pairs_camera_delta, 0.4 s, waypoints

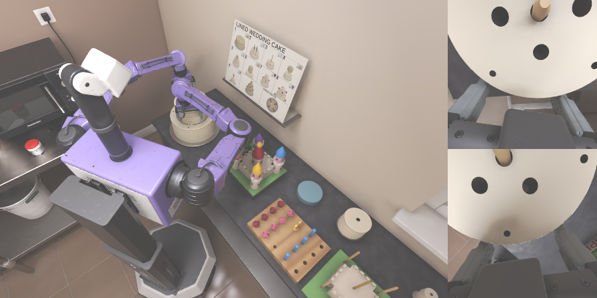R -168 -163 1247, 7 49 87, 99 -10 -3, 94. L -210 -313 1361, 8 63 78, -93 33 -16, 94. Base. Camera 1073, -2 -61 -79

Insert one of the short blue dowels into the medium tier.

R: position x=+23 y=+11 z=-38 rotation rx=-0.3 ry=-2.7 rz=-2.6 | L: position x=-13 y=-26 z=-23 grip=-20 | base forward=+0 left=+0 turn_left=+0.0
